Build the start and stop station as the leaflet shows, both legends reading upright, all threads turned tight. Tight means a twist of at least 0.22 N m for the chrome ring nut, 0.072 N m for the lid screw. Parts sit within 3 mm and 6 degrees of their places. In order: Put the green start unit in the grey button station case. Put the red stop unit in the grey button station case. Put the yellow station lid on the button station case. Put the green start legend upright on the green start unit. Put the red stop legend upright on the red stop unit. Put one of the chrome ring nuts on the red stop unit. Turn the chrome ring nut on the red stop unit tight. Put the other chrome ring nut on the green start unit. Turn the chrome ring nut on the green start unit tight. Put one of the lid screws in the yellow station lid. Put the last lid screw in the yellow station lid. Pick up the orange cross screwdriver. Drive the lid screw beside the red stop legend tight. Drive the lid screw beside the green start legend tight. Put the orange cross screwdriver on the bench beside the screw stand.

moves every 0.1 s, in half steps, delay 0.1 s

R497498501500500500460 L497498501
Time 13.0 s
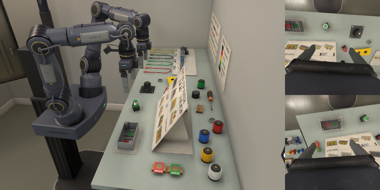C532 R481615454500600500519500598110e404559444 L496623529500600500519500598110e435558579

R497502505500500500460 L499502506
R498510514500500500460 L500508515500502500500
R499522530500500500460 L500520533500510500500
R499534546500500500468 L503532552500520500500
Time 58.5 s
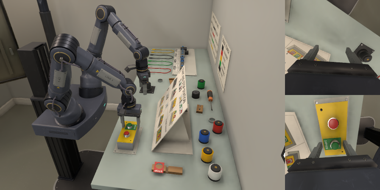C532 R478679461500600500401500516067e424567441 L493666529500600500476500597088e444561569

R501452489500504500500
R506452468500516500509
R512464440500534500500
R518478418500552500500
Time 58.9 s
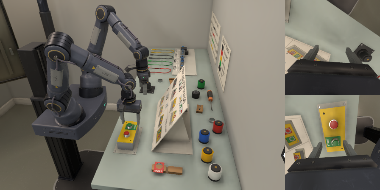C532 R478671458500600500402500520067e419565440 L493666529500600500476500597088e444561569

R519488405500566500500
R525496403500572500500
R529500403498574499500
R536500408498574499500
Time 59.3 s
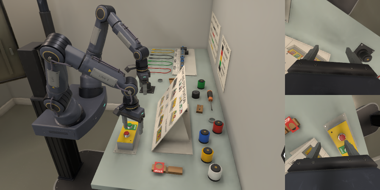C532 R483668439500600500420500560076e418566437 L493666529500600500476500597088e444561569

R545498413500574500500
R554498417500574500500
R564498424498572499500
R569504433498570499500
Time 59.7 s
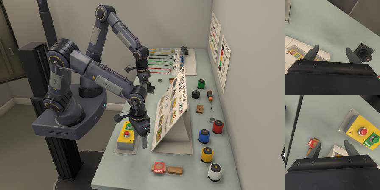C532 R492668420500600500462499592076e426570435 L493666529500600500476500597088e444561569

R572510439500570500500
R563522450500556500500
R547536465498536499500
R527540479498518499500
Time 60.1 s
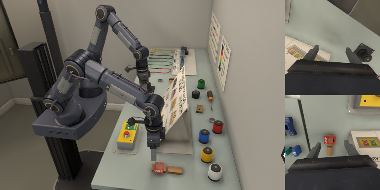C532 R506671407499600501509499600076e440581433 L493666529500600500476500597088e444561569

R512532492498508499500
R503518499
hold
hold
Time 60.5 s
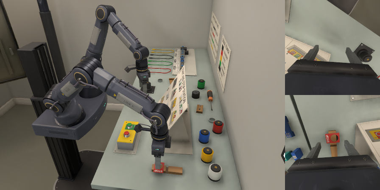C532 R510678404499600500518500598076e445587432 L493666529500600500476500597088e443561569

hold
R499506502
R497518501501498498500
R497532503
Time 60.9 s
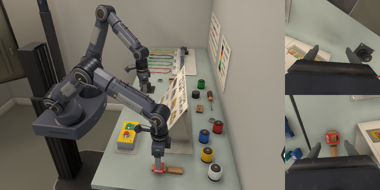C532 R510679404500600500517500598076e445587432 L493666529500600500476500597088e443561569

R497540503
R498540504
R499532502
R499520502
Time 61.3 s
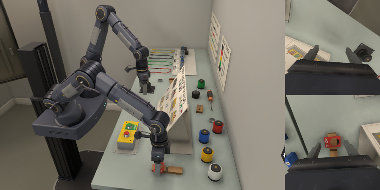C532 R510687404500600500517500599076e446590431 L493666529500600500476500597088e444561569

R497512501
R497504501
hold
hold
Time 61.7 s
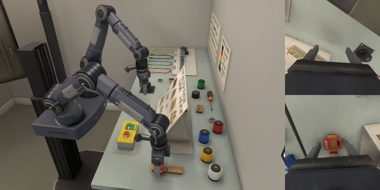C532 R510690404500600500517500599076e447591430 L493666529500600500476500597088e443561569

R499498502500500500474
hold
hold
hold
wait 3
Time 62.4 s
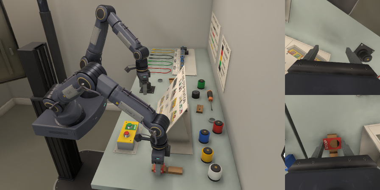C532 R510690404500600500517500599055e448591430 L493666529500600500476500597088e443561569

hold
R497498501500500500494
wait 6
R499488502
R498476504501498498500
R496454505501494498500
R491436509500484500500
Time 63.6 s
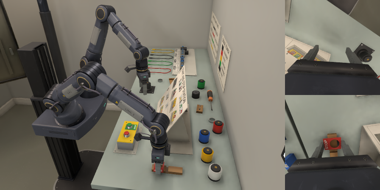C532 R510688404500600501516499599055e447590431 L493666529500600500476500597088e443561569

R481426522500462500500
R470430537500442500500
R458440549500430500500
R448456560500426500500
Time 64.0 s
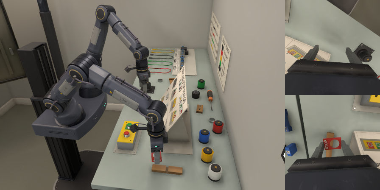C532 R507674408501600501492499600055e439582432 L493666529500600500476500597088e444561569

R444474564500428500500
R440482569500426500500
R439490571500426500500
R440496569500424500500
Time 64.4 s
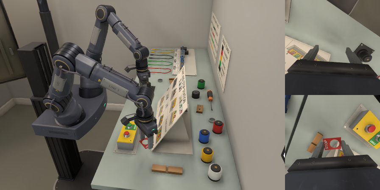C532 R496668421501600501443500582055e427572434 L493666529500600500476500597088e444561569

R440498567500426500500
R441500565500430500500
R447504563500438500500
R453508555500450500500
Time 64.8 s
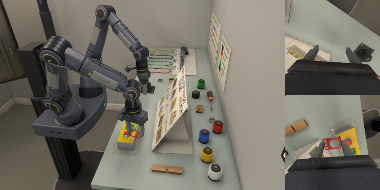C532 R484668435501600500409501541055e417566435 L493666529500600500476500597088e444561569

R462516544502466501500
R470522532502482501500
R483522518
R494516508
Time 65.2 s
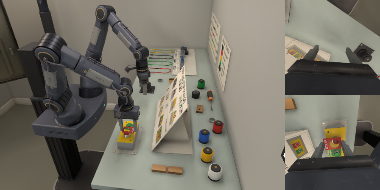C532 R476671445500600501401500515055e414565436 L493666529500600500476500597088e444561569

R497508501
hold
R498498499498500499500
hold
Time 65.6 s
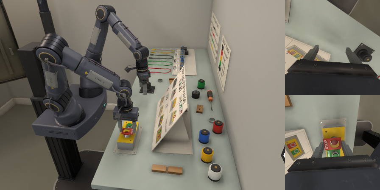C532 R475673445500600501401500515055e415565436 L493666529500600500476500597088e444561569

hold
R499500502
R499502502
R498504499
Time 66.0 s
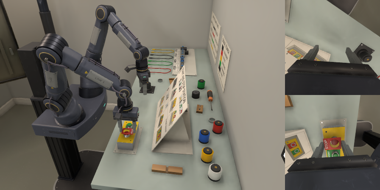C532 R475673445500600500401500515055e415565436 L493666529500600500476500597088e444561569

R498508499
R497510501
R497510501
R497510501
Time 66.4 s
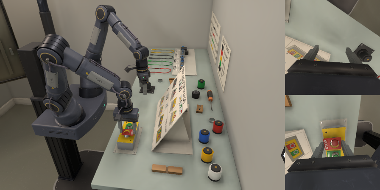C532 R475675445500600500401500515055e416566436 L493666529500600500476500597088e444561569

R497510501
R499510502
R500510500
R500510500
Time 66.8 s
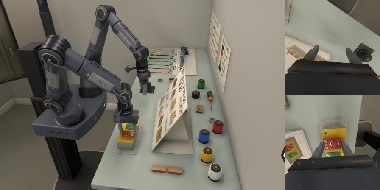C532 R475677445500600500401500515055e417566436 L493666529500600500476500597088e444561569

R497510501
R497510501
R497506501
R499500502
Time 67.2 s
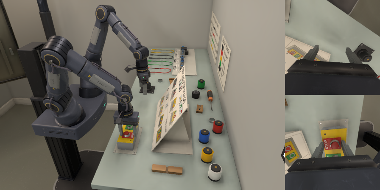C532 R475679445500600500401500515055e419567435 L493666529500600500476500597088e444561569

R499498502
hold
hold
hold
hold
R497498501500500500512
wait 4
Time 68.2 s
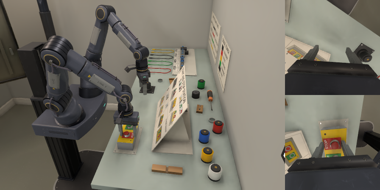C532 R475679445500600500401500515055e419567435 L493666529500600500476500597088e444561569

hold
L499498502500500500468
R499488502 L502500510
R498476499 L508500521
R497456492 L517500543
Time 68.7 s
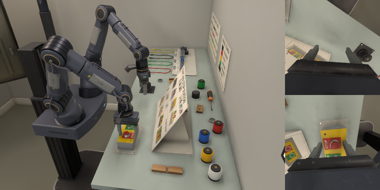C532 R475679445500600500401500515067e418567435 L494666530500600500476500597084e444561569

R495444478 L528500564
R492436450500502500500 L538500586
R487438423499504502500 L544500600
R483444404 L548502606
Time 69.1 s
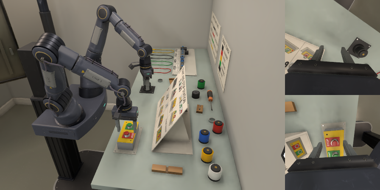C532 R475668440500600500401500515067e411564436 L499667542500600500476500597056e444561574

R481448394500502500500 L547502608
R480452390500502500500 L548502606
R480454390500504500500 L549500609
R482456390 L549502609
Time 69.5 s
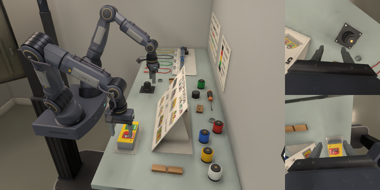C532 R471657419500600501402500517067e403563434 L510667564500600500476500597056e447564581

R483458398 L548502606
R484462411497502501500 L548504606
R486468425 L549504609
R490478449 L547510603
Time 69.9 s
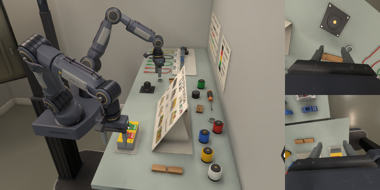C532 R467649398500600500402499519067e402564432 L520668586500600500476500597056e453568587

R494488471 L544516595
R496494485 L534526579
L524534557
L513532530
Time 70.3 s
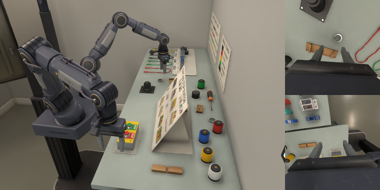C532 R466646390499600500402499520067e403565430 L530671605500600500476500597056e461576592

L505526513
L499514502
hold
hold
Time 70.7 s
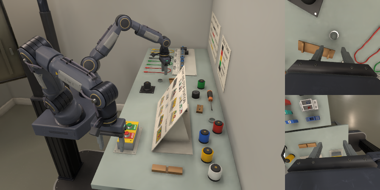C532 R466646390499600500402499520067e403565431 L532677609500600500476500597056e465580594

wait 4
R498500499
hold
hold
hold
L491504500
L481510498
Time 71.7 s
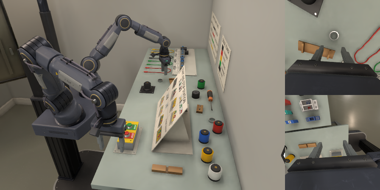C532 R466646390499600500402499520067e403565430 L531677609500600500476500597056e465579594

L469522497
L463534494
L469546497
L481548498
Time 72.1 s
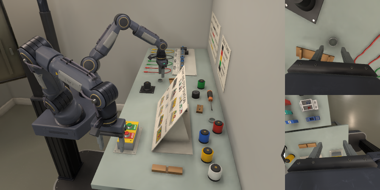C532 R466646390499600500402499520067e403565430 L525683608500600500476500597056e463578594

L491542500
L496534498
L498522499
L498514499
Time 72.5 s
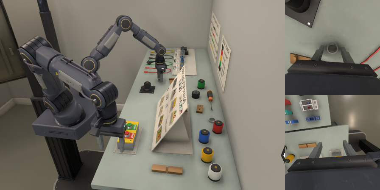C532 R466646390499600500402499520067e403565430 L524691608500600500476500597056e466581595

hold
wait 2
L499498502500500500460
L499498502500500500460
L497498501500500500460
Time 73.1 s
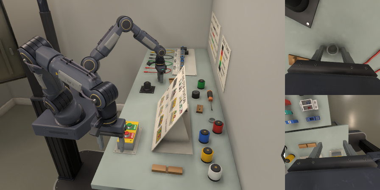C532 R466646390499600500402499520067e403565430 L524693608500600500476500597056e467582595

hold
L498498499500500500460
L500500500500500500490
L500500500500500500490
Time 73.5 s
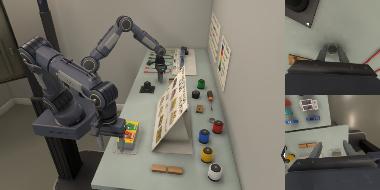C532 R466646390499600500402499520067e403565430 L524692608500600500476500597037e466582595

L497498501500500500490
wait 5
L498488499
L498472499
L497446497501498498500
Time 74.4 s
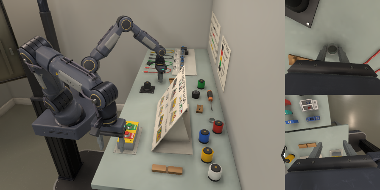C532 R466646390499600500402499520067e403565430 L524692608500600500476500597037e466581595

L496426489501496498500
L488414468500490500500
L481414445499484502500
L474428418499476502500
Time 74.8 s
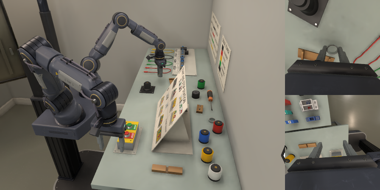C532 R466646390499600500402499520067e403565430 L523678605501600500473500596037e459574593

L468454402500470500500
L465476389500464500500
L463490388499462502500
L464496387499462502500
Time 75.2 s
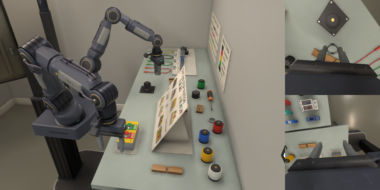C532 R466646390499600500402499520067e403565430 L517667586500600501453500588037e451566586

L464498391500462500500
L463498388500462500500
L462498386500462500500
L464498387498462499500
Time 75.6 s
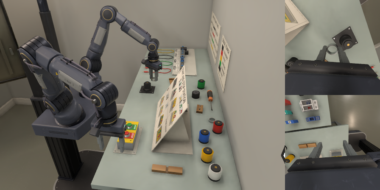C532 R466646390499600500402499520067e403565430 L510667562500600501431499573037e447563577

L465498389498462499500
L462500386497462501500
L463498388500462500500
L463498388500462500500
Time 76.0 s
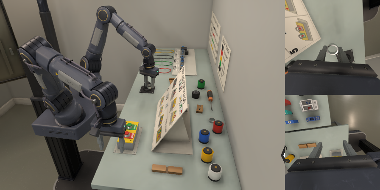C532 R466646390499600500402499520067e403565430 L502667539500600501414500552037e445562566

L463498388500462500500
L464498387498462499500
L466498387498462499500
L464498387498462499500
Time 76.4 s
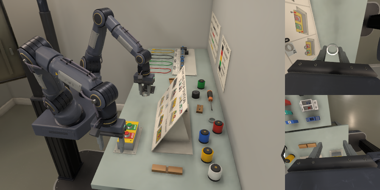C532 R466646390499600500402499520067e403565430 L495667515500600501404500527037e442563551

L464498391499462502500
L463496388500460500500
L463498388498460499500
L462498386498462499500
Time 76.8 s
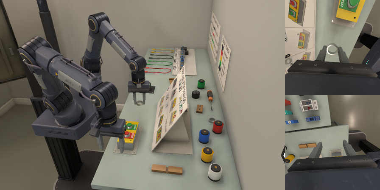C532 R466646390499600500402499520067e403565430 L488666492499600501400499499037e438566536

L465498389498464499500
L466498392500466500500
L464500391500470500500
L467504399498476499500
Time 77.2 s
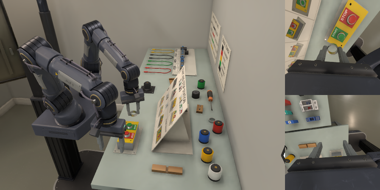C532 R466646390499600500402499520067e403565430 L480666468500600501404500473037e433574520

L471510410498484499500
L477516430
L483522450500496500500
L491522476
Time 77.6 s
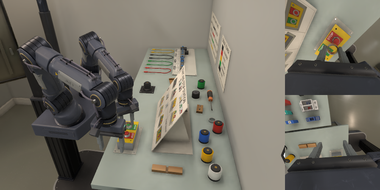C532 R466646390499600500402499520067e403565431 L474669449500600501408500461037e431584508

L495520491
hold
hold
hold
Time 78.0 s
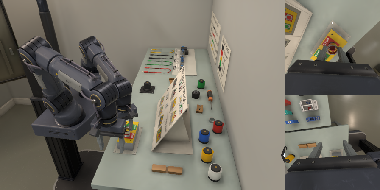C532 R466646390499600500402499520067e403565431 L473673445500600501408500460037e431588506

hold
hold
L498498504
hold
L498498504
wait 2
L498500504498500499500
L498504504
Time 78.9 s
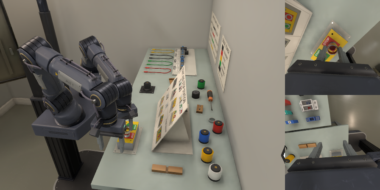C532 R466646390499600500402499520067e403565430 L473673445500600501408500461037e431587506

L498506504497500501500
L498508504
L498508504
L498510504
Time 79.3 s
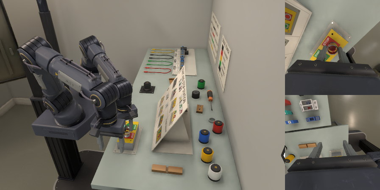C532 R466646390499600500402499520067e403565431 L473674446499600500408499460037e431587506

L499510502
L499510502
L499510502
L498510504
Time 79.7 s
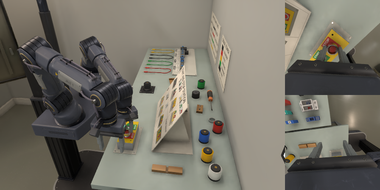C532 R466646390499600500402499520067e403565431 L473676446499600500408499460037e432588505

L498506504
L499498502
hold
hold
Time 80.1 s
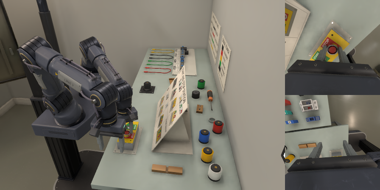C532 R466646390499600500402499520067e403565430 L473677446500600500408500460037e431588505

L498498504
hold
hold
L498498504501544498500
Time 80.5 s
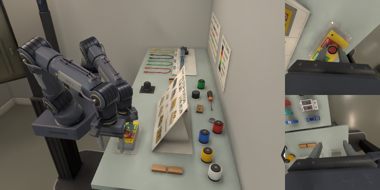C532 R466646390499600500402499520067e403565430 L473677446499600499408499460037e432588505

L498498504501588498500
L498498504500612500500
L500498504500612500500
L498498504500612500500
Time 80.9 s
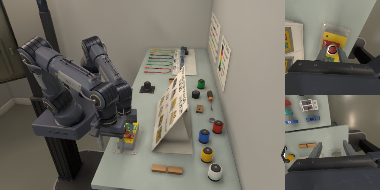C532 R466646390499600500402499520067e403565431 L473677446500600500400500509037e435587507

L498498504500610500500
L498498504500612500500
L498498504502610501500
L498498504502612501500
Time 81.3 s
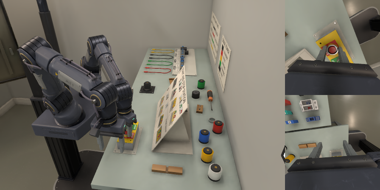C532 R466646390499600500402499520067e403565431 L473677446500600499437500577037e440587510

L498498504500612500500
L498498504500610500500
L500498504500610500500
L498498504503612499500
